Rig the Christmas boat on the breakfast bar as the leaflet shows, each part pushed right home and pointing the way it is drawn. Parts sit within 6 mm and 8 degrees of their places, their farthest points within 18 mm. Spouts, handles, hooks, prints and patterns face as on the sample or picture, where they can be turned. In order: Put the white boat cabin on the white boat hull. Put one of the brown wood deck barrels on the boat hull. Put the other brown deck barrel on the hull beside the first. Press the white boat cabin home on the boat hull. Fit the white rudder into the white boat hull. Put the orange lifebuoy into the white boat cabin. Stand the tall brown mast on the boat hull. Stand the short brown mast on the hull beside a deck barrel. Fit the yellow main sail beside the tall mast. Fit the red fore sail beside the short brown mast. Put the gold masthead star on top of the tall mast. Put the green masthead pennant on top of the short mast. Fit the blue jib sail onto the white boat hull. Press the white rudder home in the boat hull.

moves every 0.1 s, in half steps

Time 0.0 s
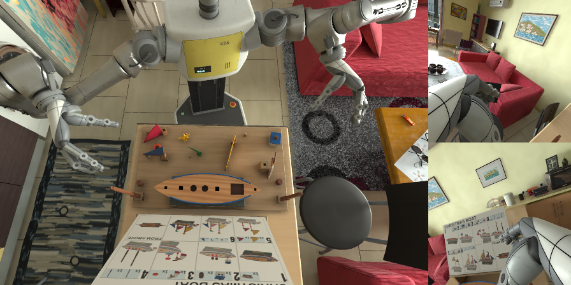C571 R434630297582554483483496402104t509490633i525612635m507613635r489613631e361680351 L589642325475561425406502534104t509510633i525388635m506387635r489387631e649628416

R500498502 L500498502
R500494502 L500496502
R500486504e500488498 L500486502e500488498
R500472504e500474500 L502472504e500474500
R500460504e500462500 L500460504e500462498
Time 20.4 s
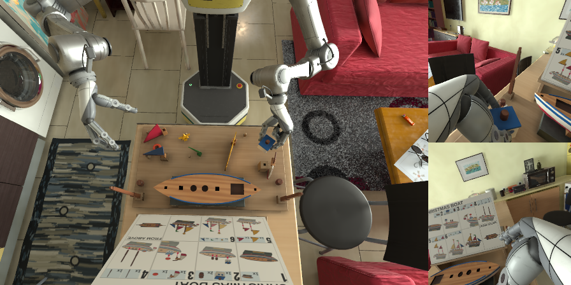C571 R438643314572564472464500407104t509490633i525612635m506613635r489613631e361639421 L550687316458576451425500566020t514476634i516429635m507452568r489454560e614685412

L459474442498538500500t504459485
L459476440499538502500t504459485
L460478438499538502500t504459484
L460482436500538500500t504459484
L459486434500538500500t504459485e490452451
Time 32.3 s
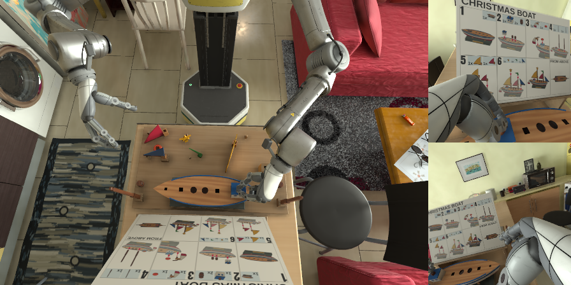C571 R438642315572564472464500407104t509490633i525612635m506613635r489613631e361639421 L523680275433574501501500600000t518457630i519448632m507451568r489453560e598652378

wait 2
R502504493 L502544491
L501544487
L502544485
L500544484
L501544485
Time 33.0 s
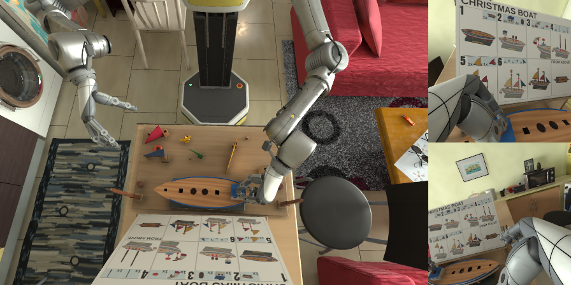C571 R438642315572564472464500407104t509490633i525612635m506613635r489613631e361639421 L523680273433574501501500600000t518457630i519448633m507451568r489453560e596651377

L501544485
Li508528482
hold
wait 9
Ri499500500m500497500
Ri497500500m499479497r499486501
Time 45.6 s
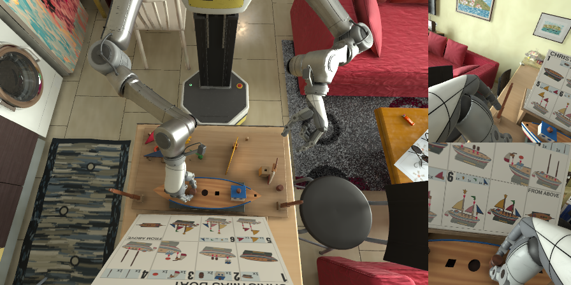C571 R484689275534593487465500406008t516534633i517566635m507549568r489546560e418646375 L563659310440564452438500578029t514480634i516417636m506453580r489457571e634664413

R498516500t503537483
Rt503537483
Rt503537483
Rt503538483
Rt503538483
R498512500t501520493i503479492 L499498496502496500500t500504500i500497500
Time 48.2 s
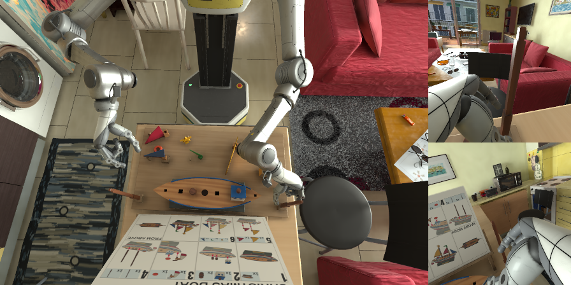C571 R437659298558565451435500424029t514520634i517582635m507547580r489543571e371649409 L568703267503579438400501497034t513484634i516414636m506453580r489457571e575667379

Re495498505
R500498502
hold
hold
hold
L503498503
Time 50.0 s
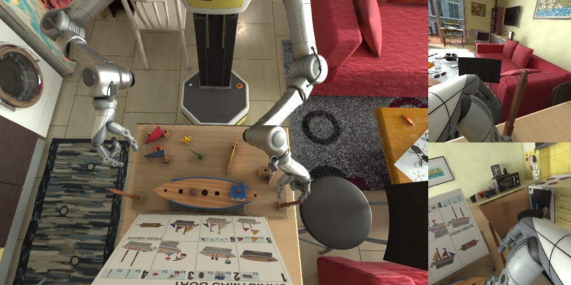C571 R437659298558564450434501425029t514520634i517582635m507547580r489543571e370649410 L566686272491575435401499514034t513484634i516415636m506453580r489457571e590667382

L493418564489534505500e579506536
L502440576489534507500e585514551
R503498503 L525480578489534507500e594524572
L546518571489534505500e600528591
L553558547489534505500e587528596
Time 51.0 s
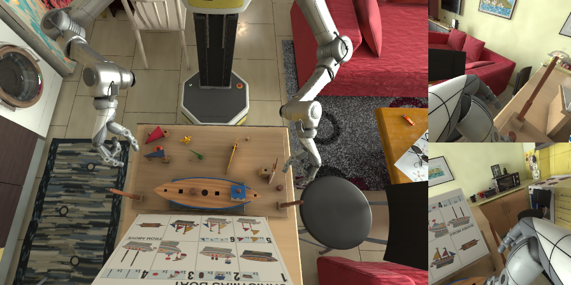C571 R437659298558564450434500425029t514520634i517582635m507547580r489543571e370649410 L575697290449562440424499565034t513484634i516415636m506453580r489457571e623678414

L490538484495512503500
L492522494496508501500
L498510499
hold
hold
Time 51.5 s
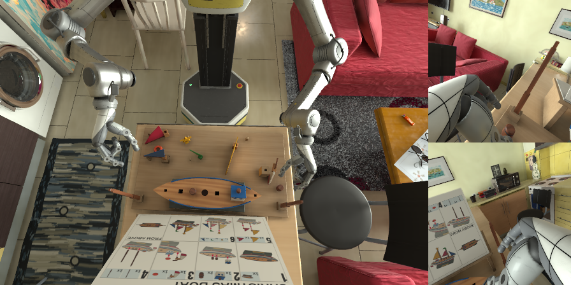C571 R437659298558564450434500425029t514520634i517582635m507547580r489543571e370649410 L572704286443559443429500571034t513484634i516415636m506453580r489457571e621681414

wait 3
L498498500
hold
L498498500
hold
hold
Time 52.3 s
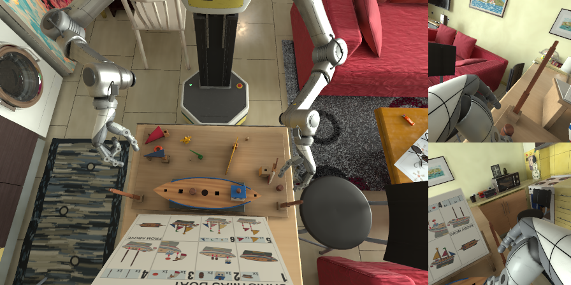C571 R437659298558564450434500425029t514520634i517582635m507547580r489543571e370649410 L572704286443559443429500571034t513484634i516415636m506453580r489457571e620681413

L496504499t500499500i500502500
L493512496t501496500i500505500
L489520490i500505500
L487526489t501496500i500506500
L485526489t501496500i500506500
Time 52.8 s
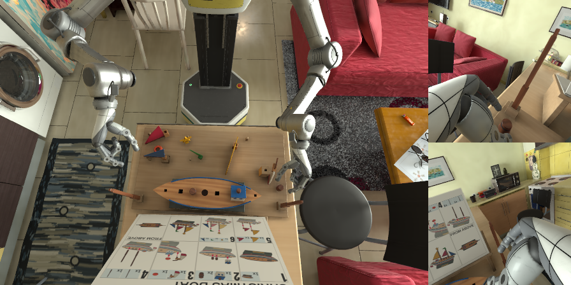C571 R437659298558564450434500425029t514520634i517582635m507547580r489543571e370649410 L569709284443559443429500571026t514480634i517421636m506453580r489457571e616683412

L487522491t501496500i500506500
L490514494t501496500i500506500
L495508497t501496500i500506500
Lt501495500i500506500
Lt501495500i500506500
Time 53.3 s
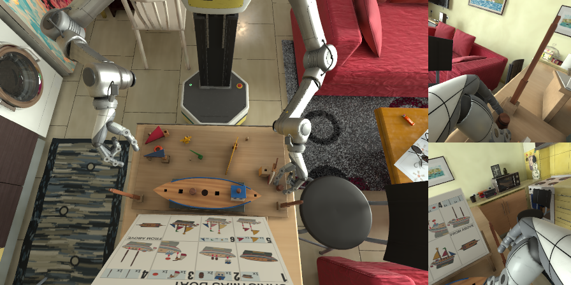C571 R437659298558564450434500425029t514520634i517582635m507547580r489543571e370649410 L567713282443559443429500571015t515473634i517430636m506453580r489457571e612686411

Lt501495500i500507500
Lt501495500i500507500
Lt500499500i500503499
Lt501485496i502516494m500500498r500500498
Lt503469488i505530486m501500496r500500497
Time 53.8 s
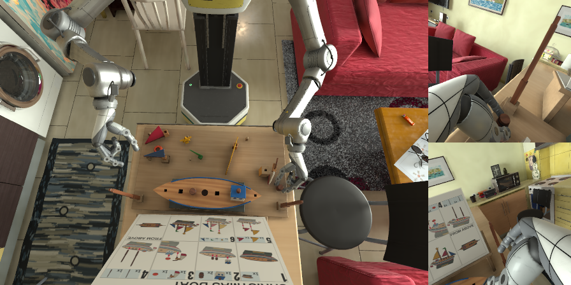C571 R437659298558564450434500425029t514520634i517582635m507547580r489543571e370649410 L567713282443559443429500571009t515470634i517436635m506453579r489457570e612686411

Lt505458480i508538478r500500497
Lt505460481m500500497r500500497
Lt505460482i507540478m500500497r500500497
Lt505461482m500500497r500500497
L500492502t505461482m500500497r500499497
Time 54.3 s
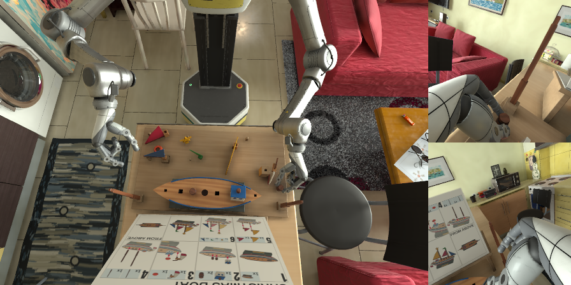C571 R437659298558564450434500425029t514520634i517582635m507547580r489543571e370649410 L567713282443559443429500571007t516467634i517435636m507453574r489457566e612686411

L500482502t505461482m500500497r500499497e508486490
L499462502t504461482m500500497r500499497
L497444505t504461482m500500497r500499497
L490424511t504461482m500500497
L477410514t504461482m500499498r500499499e520464479
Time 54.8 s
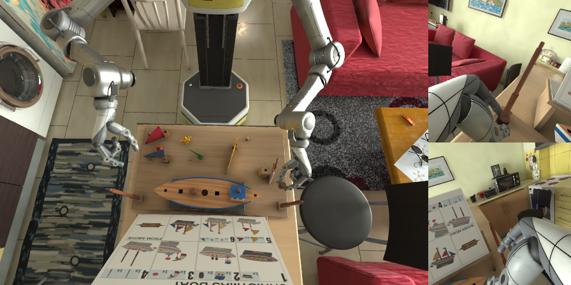C571 R437659298558564450434500425029t514520634i517582635m507547580r489543571e370649410 L566701283443559442429500571007t516467634i517435636m507453569r489455561e616681409

L460406514t504461482m500499498r500499499e511462470
L446410513t504461482
L430422509t504461482
L417434504t504461482
L407446498t504461482e445486445
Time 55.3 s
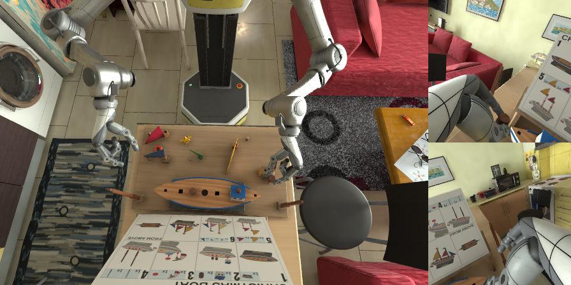C571 R437659298558564450434500425029t514520634i517582635m507547580r489543571e370649410 L551680285443559442429500571008t516467634i517435636m507452568r489454560e613675400

L402456493t504461482e437486443
L399468490t504461482e425492446
L396478486t504461482e418494450
L395486484t504461482e412494454
L397496482t504461482e410494460
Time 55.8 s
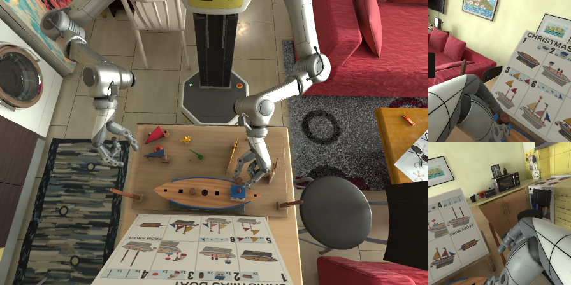C571 R437659298558564450434500425029t514520634i517582635m507547580r489543571e370649410 L523672281443559443429501571008t516467634i517435636m507452568r489454560e594672387

L398508480t504461482e408496467
L403518481t504461482e409496473
L416530484t504461482e417500481
L433538486t504461482e432502490
L456542490t504461482
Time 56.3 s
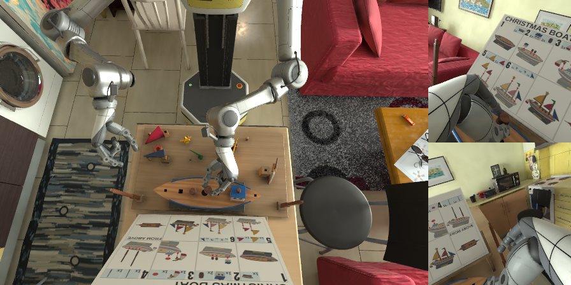C571 R437659298558564450434501425029t514520634i517582635m507547580r489543571e370649410 L497680275443559443429501571008t516467634i517435636m507452568r489454560e573672381

L478538495t504461481i508540477
L496528499t504461481
L500516502t504461482
L503506503t504461482
Lt504461482
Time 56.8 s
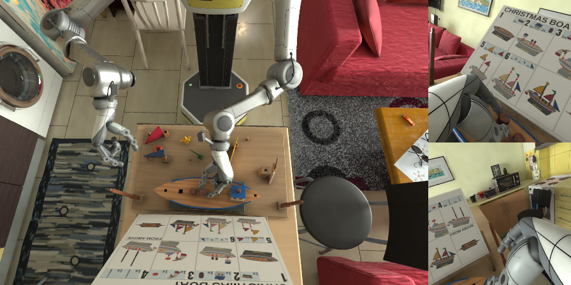C571 R437659298558564450434501425029t514520634i517582635m507547580r489543571e370649410 L495686275443559443429500571007t516467634i517435636m507452568r489454560e569674382

Lt504461482
Lt504461482
Lt504461482
Lt504461482
L505498503t504461482
Lt504461482
L505496503t504461482
Lt504461482
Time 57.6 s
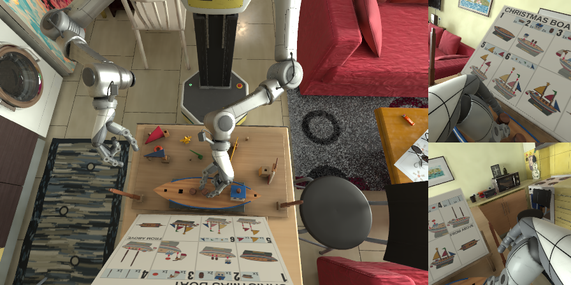C571 R437659298558564450434501425029t514520634i517582635m507547580r489543571e370649410 L496686275443559443429500571007t516467634i517435636m507452568r489454560e569674382

Lt504461482
Lt504461482
L500500502t504461482
Lt504461482
L501502504t504461482
L503506503t504461482
L502510501t504461482
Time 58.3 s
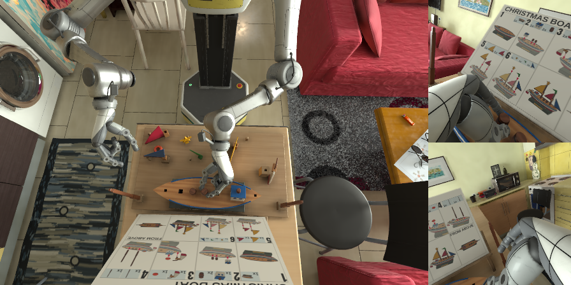C571 R437659298558564450434501425029t514520634i517582635m507547580r489543571e370649410 L496686275443559443429501571007t516467634i517435636m507452568r489454560e569675383

L502512501t504461482
L502512501t504461482
L502514501t504461482
L502518500t504461482
L504518499t504461482
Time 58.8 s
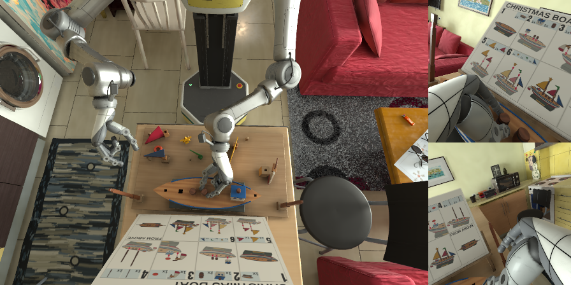C571 R437659298558564450434500425029t514520634i517582635m507547580r489543571e370649410 L496690275443559443430501571008t516467634i518435636m507452568r489454560e568676384

L504514499t504461482
Lt504461482
Lt504461482
Lt504461482
Lt504461482
L504508499t501479493i503522491
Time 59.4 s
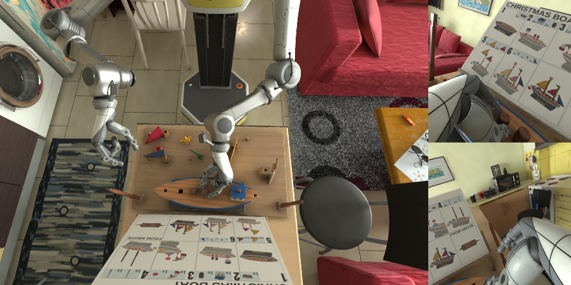C571 R437659298558564450434500425029t514520634i517582635m507547580r489543571e370649410 L496690275442558442430501571008t516467634i518435636m507452568r489454560e568676384

L504504501t500499500i500501500
L502500501t500501500i500499500e499492494
L502498501
L503494503i500499500
L503492503t500500499
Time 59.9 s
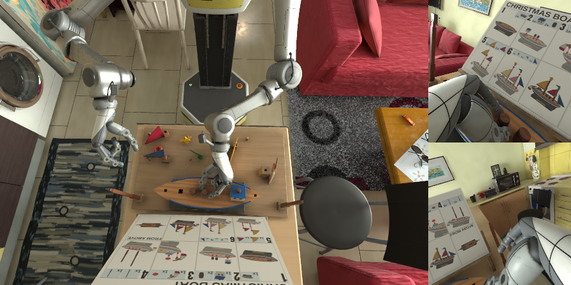C571 R437659298558564450434501425029t514520634i517582635m507547580r489543571e370649410 L496690275443559443429500571012t515470634i517433636m507452568r489454560e569675383

L505482505t500503499i500495499m500500501r500500501
L508468506500498500500t499507500i499492500m500500502r500502505
L511458510500494500500t498509501i499489500m500501508r500501506
L514454513500486500500t498509501i499489500m500501509r500501506
L520452516499478502500t499509500i500490500m500501508r500501506e490490492
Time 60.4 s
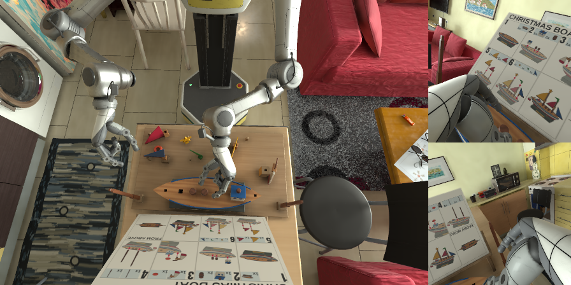C571 R437659298558564450434501425029t514520634i517582635m507547580r489543571e370649410 L498681277447559439425500566028t513481634i516419636m507453576r489456567e569674382

L529456520497470503500t499509500i500490500m499500505
L542462521497464503500t499510500i500490500r500501503
L548472521497464503500t499510500i500489500m500500501
L553482522497462503500
L555492522497462503500e486506503
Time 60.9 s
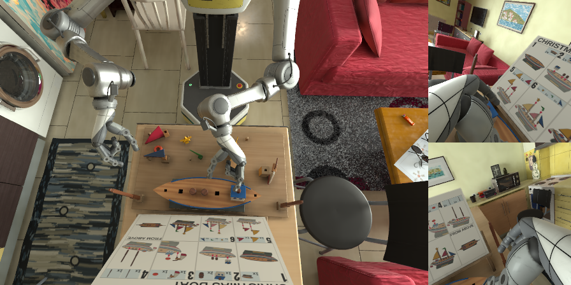C571 R437659298558564450434501425029t514520634i517582635m507547580r489543571e370649410 L511673281467555423408499539049t511494634i516404636m507453580r489457571e566675383

L554504518497462503500e488504503
L553516514497462503500
L547524507497464503500
L535528500497468503500
L522526497498474500500
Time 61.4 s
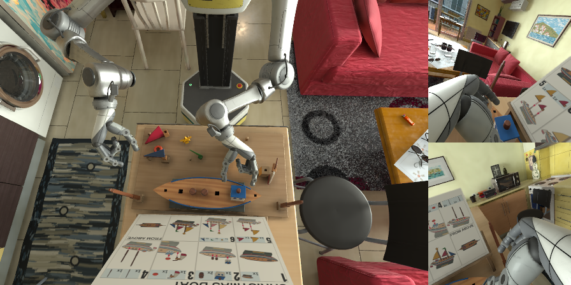C571 R437659298558564450434501425029t514520634i517582635m507547580r489543571e370649410 L522677282489553416401497511050t511495634i516404636m507453580r489457571e562677384

L512520497498482500500
L506510499498490500500
hold
L502498501
hold
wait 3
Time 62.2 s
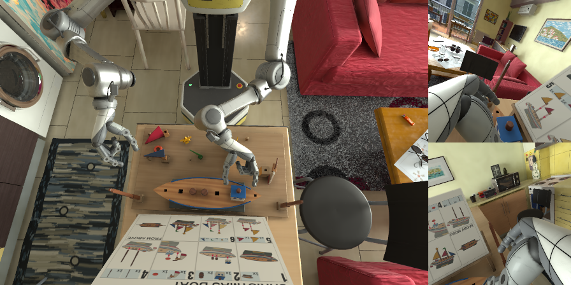C571 R437659298558564450434501425029t514520634i517582635m507547580r489543571e370649410 L524680281496552415400497503050t511495634i516404636m507453580r489457571e559677384

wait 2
L501506498t501498500i500502500
L500512492500502500500t501496500i500504500
L501520485500504498500
L502524481t501496500i500504500
L502524481t501496500i500504500
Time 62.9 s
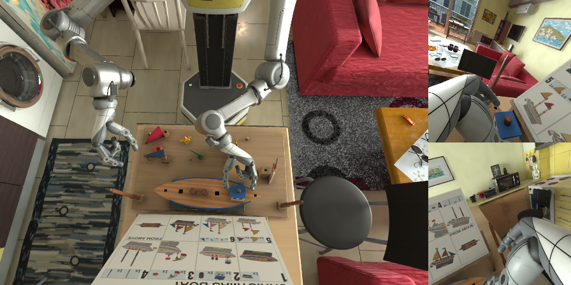C571 R437659298558564450434501425029t514520634i517582635m507547580r489543571e370649410 L524684279496552415400498504045t512491634i516407636m507453580r489457571e558677384

L502518485500502500500i500504500
L502514489t501497500i500504500
L503508495t501497500i500504500
L502502500i500505500
Lt501497500i500505500
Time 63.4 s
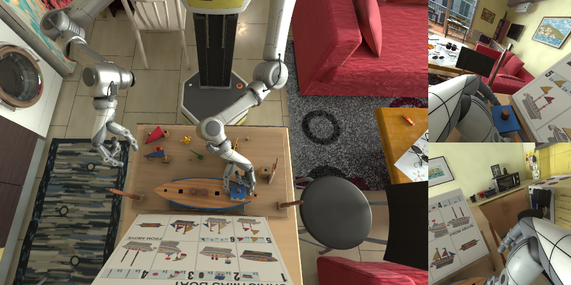C571 R437659298558564450434501425029t514520634i517582635m507547580r489543571e370649410 L523688275495552415400499505036t513486634i517415636m507453580r489457571e556676384

Lt500498500i499505500
Lt500498500i499506500
Lt500498500i500506500
Lt500497500i500507499
Lt500496500i500504499
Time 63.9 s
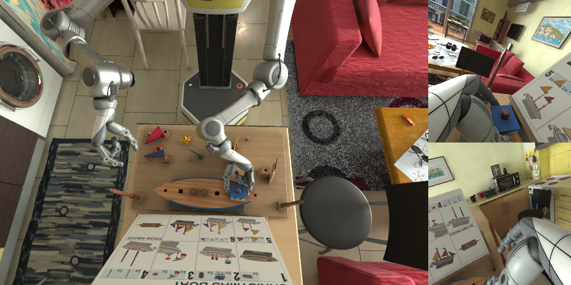C571 R437659298558564450434501425029t514520634i517582635m507547580r489543571e370649410 L523688275495552415400498505029t513483634i516423636m507453580r489457571e556676384

Lt500501500i500501500
Lt501485498i502516497m500500499r500500499
Lt503469493i505531490m500500497r500500497
Lt504458486i507541482m500500496
L500494502t504459486r500500497
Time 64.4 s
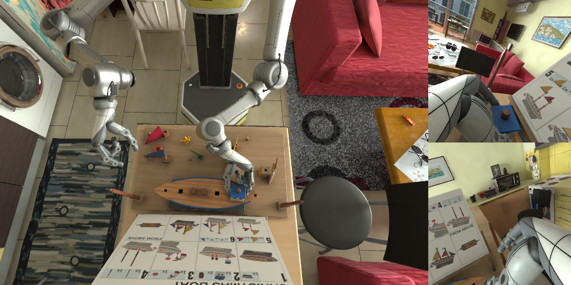C571 R437659298558564450434501425029t514520634i517582635m507547580r489543571e370649410 L523689275495552415400498505025t514480634i517425635m507453577r489457569e556676384

L502490501t504458485i506542481m500500497r500500497
L502486501506498499500t504458486i507542481m500500497r500500497
L502482501514498499500t504459486m500500497r500499497e488476484
L502482500522498497500t504458485m500500497r500499497e480466478
L501486498526498496500t504458485m500500497r500499497e472462478
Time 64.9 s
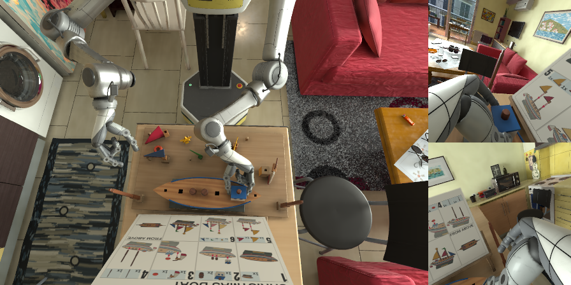C571 R437659298558564450434501425029t514520634i517582635m507547580r489543571e370649410 L523686274497560420400500504025t514480634i516425635m507453572r489456564e554672381

L500490498524498498500t504458485m500500497r500499497
L502494500518498500500t504458485m500499497
L502496501510498500500t504458485r500499499
Lt504458485m500499499r500498499
Lt504458485
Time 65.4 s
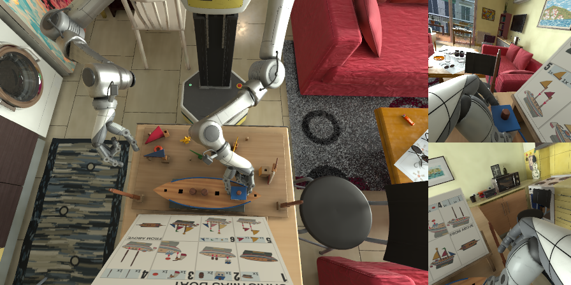C571 R437659298558564450434501425029t514520634i517582635m507547580r489543571e370649410 L523686274499570429400500502025t514480634i516425635m507452568r489453560e550667379

Lt504458485
Lt504458485
L503502503496500499500t504458485
L503504505492500500500t504458485
L503504505492502500500t504458485
L501504506494502499500t504458485
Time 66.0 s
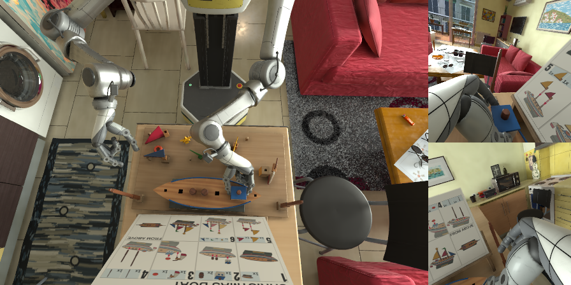C571 R437659298558564450434501425029t514520634i517582635m507547580r489543571e370649410 L523686274499567426400501503025t514480634i516425635m507452568r489453560e551669380

L503504505498500500500t504458485
L503502503502500500500t504458485
L502502501506500501500t504459485
L502504500506500501500t504458485
L502504501504500501500t504458485
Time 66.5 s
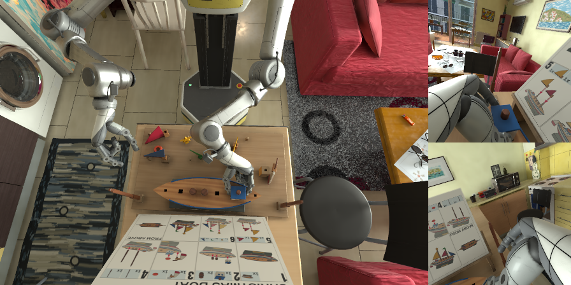C571 R437659298558564450434501425029t514520634i517582635m507547580r489543571e370649410 L523688274499569427400501503025t514480634i516425635m507452568r489453560e551669380

L502506501504500499500t503459485
Lt503459485
Lt503459485
Lt503459486
Lt503459486
Lt503459486
L504504499504500501500t503459486
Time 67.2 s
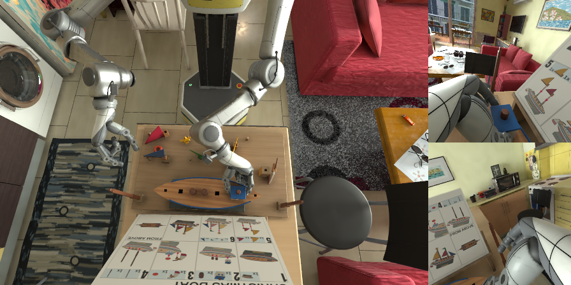C571 R437659298558564450434500425029t514520634i517582635m507547580r489543571e370649410 L523688274499570428400501503025t514480634i516425635m507452568r489453560e550669380

L503506497506500501500t503459486
L503508497508500500500t503458486
L503512497508500500500t503458486
L503514497506500501500t503459486
L503514497t503459486
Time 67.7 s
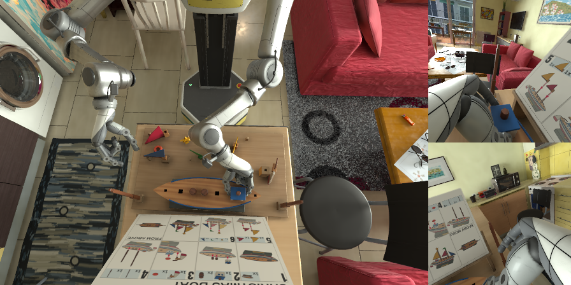C571 R437659298558564450434500425029t514520634i517582635m507547580r489543571e370649410 L523689274499574432400501503025t514479634i516424635m507452568r489453560e548667379

Lt503459486
Lt503459486
Lt503459486
Lt503459486
Lt502468491i505533488
L504506501t500489498i501512497
L502502501t500501500i501500500
L502500501i501499500
